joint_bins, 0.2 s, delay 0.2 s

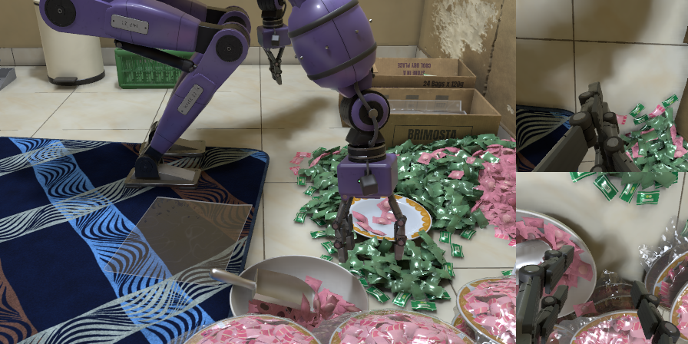R joints 60 87 -76 66 91 -21 -61, 479 -676 186, 10 -23 -97, 92 -36 18, 80. L joints 99 69 -127 129 12 -58 -133, 341 220 216, 9 2 -100, 96 25 9, 0. Torso joints 18. Camera 276 -1444 745, 0 88 -47, 100 0 0

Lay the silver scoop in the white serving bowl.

126 132 126 142 99 129 184 121 128 128 128 128 128 128 128 0 128
